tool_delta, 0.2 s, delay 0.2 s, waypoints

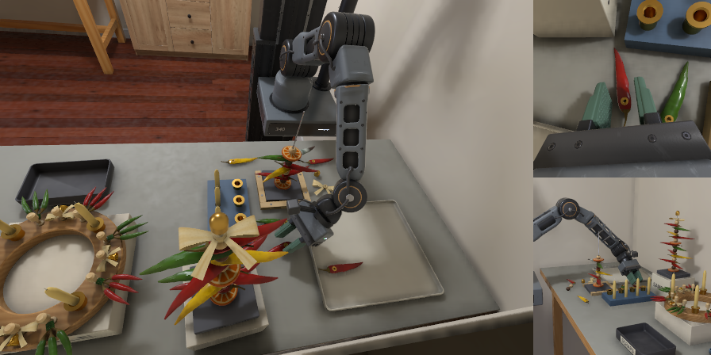R 118 552 239, -63 71 -32, -44 1 90, 32. Base. Camera 1392, 10 78 61, 99 -13 0

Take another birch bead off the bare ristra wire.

R532500468501500499500 B500500500
